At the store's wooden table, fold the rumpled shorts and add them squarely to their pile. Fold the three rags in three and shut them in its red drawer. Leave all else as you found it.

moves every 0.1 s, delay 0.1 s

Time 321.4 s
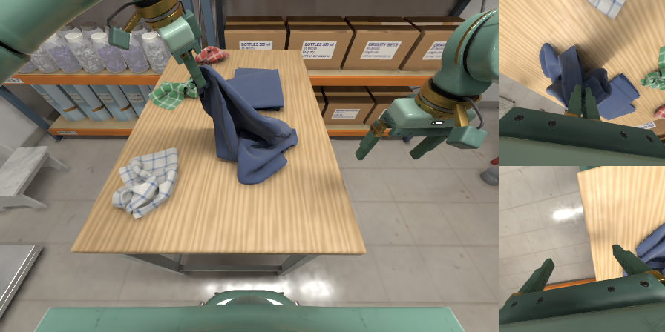C555 R575579312500600500400500499110e630532266 L472557349523597513450500587005e406527299 E500555

L492464484500487500500
L495478490500492500500
L498492497
hold
hold
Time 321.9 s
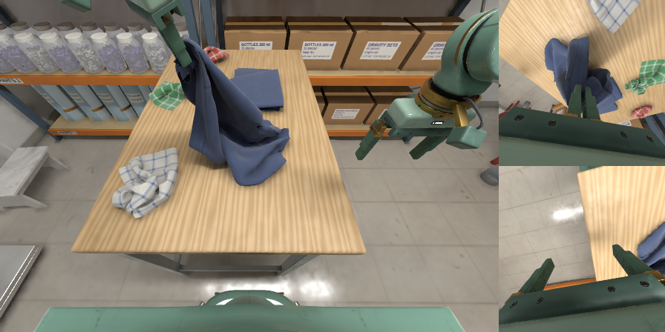C555 R575579312500600500400500499110e630532266 L469544343520597517436500577005e403517295 E500555

hold
hold
L500498499
hold
L500498498
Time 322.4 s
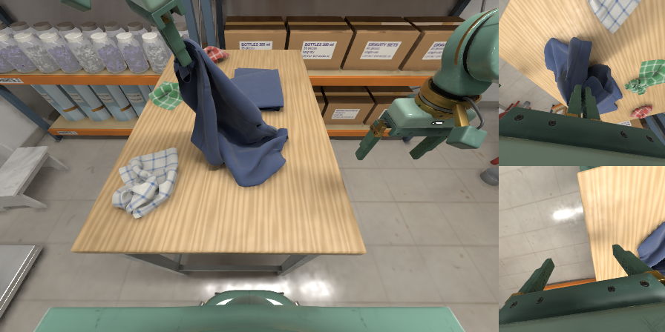C555 R575579312500600500400500499110e630532266 L469544343520597517436500577005e403517295 E500555

hold
hold
hold
hold
hold
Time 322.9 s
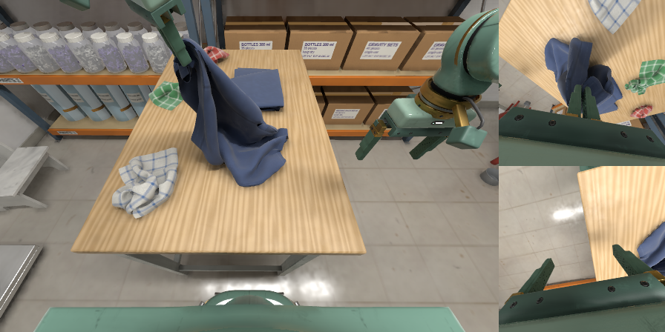C555 R575579312500600500400500499110e630532266 L469544343520597517436500577005e403517295 E500555

hold
hold
hold
hold
hold
hold
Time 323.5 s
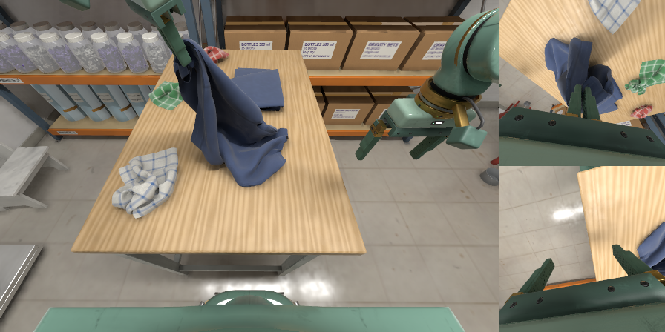C555 R575579312500600500400500499110e630532266 L469544343520597517436500577005e403517295 E500555

hold
R500499499 L500498500
R500496499e500496499 L500495499e501494498
R500491499e499491498 L500490498e500488496
R500486499e499487498 L499484498e501483495
R500482499e499484497 L499481498e502480494
R500478499501500500500e498479496 L500478499e503477493
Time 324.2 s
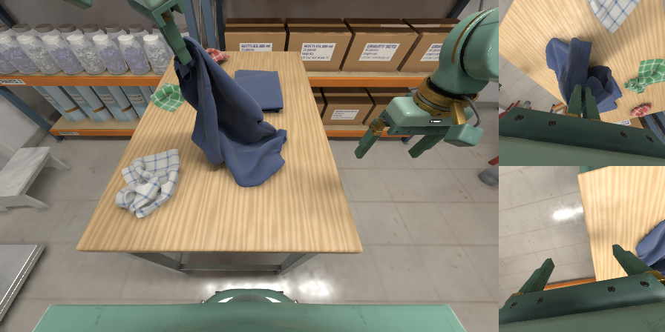C555 R575579314500600500400500499110e629531267 L469543344520597517436500577005e403514295 E500555

R499475499e498475496 L501474498e504474493
R499474498e497476498 L500473498e504474494
R500476499e498479498 L500476499e503476495
R500482500e498482498 L500482500e502482495
R500485500e498484498 L500483500e502485496
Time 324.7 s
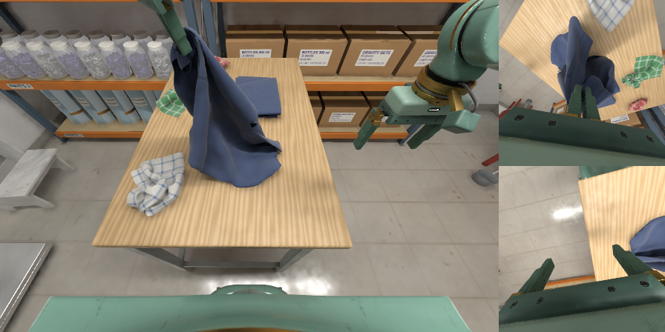C555 R575577318500600501400500499110e628530270 L469541348520597517436500577005e405513297 E500555

R500482500e498481498 L499480500e502481496
R500478499e498478497 L500478499e503478495
R500478498e498478497 L500478499e503478495
R500480499e498479498 L500479499e502480496
R500480500e498479498 L500479499e502480496
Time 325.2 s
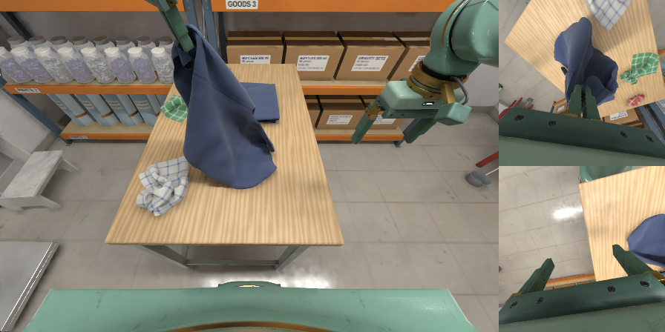C555 R575577323500600501400500499110e627530272 L469541353520597517436500577005e407513299 E500555

R500478500e498477498 L500478500e503478496
R500479499e498478498 L500479499e502479496
R500479499e498478498 L500479499e502479496
R500478500e498478498 L500478500e503478496
R500480500500500500500e498480499 L500479500e503480497
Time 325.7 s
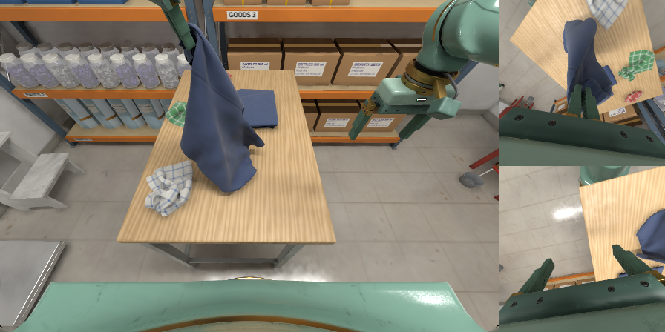C555 R575578326500600501400500499110e626530275 L469542357520597517436500577005e409513300 E500555

R500480499e498480499 L499479500e502481497
R500481499e498480499 L499480499e501481497
R500480499e498479499 L500479499e502480497
R500480500e498480499 L500479500e503480498
R500480500e498480499 L500480500e502481498
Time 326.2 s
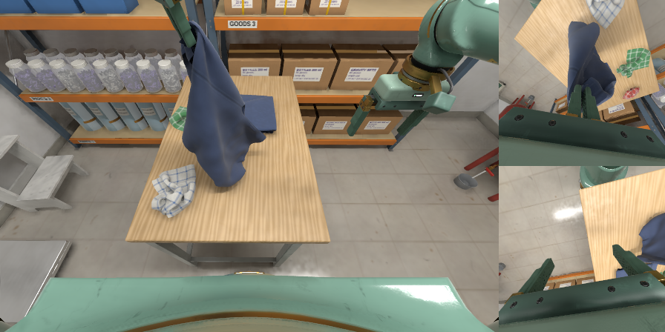C555 R575578329500600501400500498110e625530277 L469542360520597517436500577005e410513302 E500555

R500480499e498478499 L500479499e502480498
R500480499500500500500e499479499 L500480499e502481498
R500482499e499482499 L500482499e502483499
R500483500e499482499 L500482500e501482499
R500484500e499481499 L500483500e501482499
